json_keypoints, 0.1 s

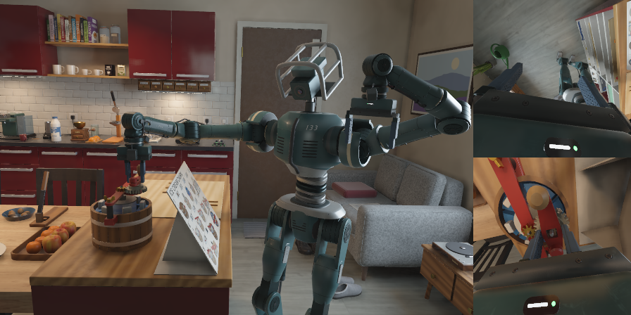R 597 -376 232, 0 2 -100, -64 77 2, 37. L 323 339 424, 0 0 -100, 0 -100 0, 110. Base. Camera 1314 646 564, -77 -61 -20, -62 78 3
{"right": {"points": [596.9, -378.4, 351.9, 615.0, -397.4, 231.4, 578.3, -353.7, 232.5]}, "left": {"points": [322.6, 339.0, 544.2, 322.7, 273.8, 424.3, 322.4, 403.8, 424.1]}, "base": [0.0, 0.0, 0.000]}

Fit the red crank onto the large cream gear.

{"right": {"points": [597.1, -378.6, 346.5, 611.0, -392.8, 226.0, 582.4, -358.7, 226.9]}, "left": {"points": [322.5, 338.8, 544.4, 322.6, 273.6, 424.5, 322.3, 403.6, 424.3]}, "base": [0.1, -0.1, 0.000]}
